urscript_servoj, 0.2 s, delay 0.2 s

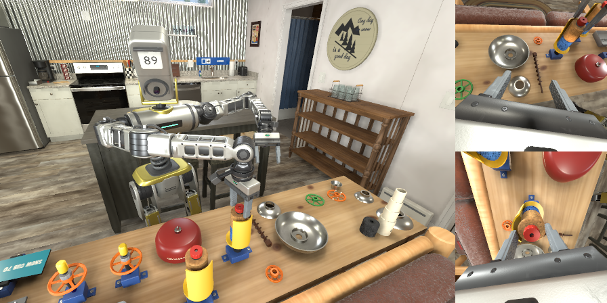R joints 101 -6 -100 42 -74 90 138, 552 22 222, 0 0 -100, -100 3 0, 55. L joints 39 97 -37 127 -83 44 -3, 421 294 247, 58 -41 -71, -58 -82 0, 79. Torso joints 440. Base. Camera 933 -339 685, -70 56 -45, 62 79 2
servoj([1.7545, -0.1004, -1.7532, 0.7265, -1.2998, 1.5786, 2.4117]) # right
rq_move(128) # right
servoj([0.6783, 1.6860, -0.6479, 2.2206, -1.4416, 0.7606, -0.0511]) # left
rq_move(71) # left
set_torso([0.440])
set_base([0.000, 0.000, 0.0000])

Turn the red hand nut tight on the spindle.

servoj([1.8245, -0.0438, -1.7247, 0.8317, -1.2731, 1.6242, 2.4638]) # right
set_base([0.000, 0.000, 0.0001])
